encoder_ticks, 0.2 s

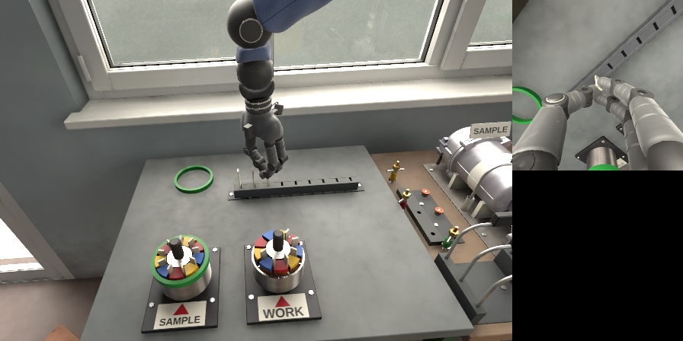R joints 94 29 -125 89 -61 4 -46, 802 -218 95, -3 -5 -100, -96 -28 5, 0, tips 0 -6 175, 15 8 178, -15 5 175. Torso joints 843. Base. Camera 281 110 593, 67 -39 -63, -53 -85 -4
3118,2375,630,3060,1356,2093,1520,0,0,-6,175,15,8,178,-15,5,175,843,0,0,2048

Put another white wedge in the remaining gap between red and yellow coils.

3133,2375,624,3069,1355,2102,1529,0,0,12,165,15,-10,169,-15,-7,170,844,0,0,2048
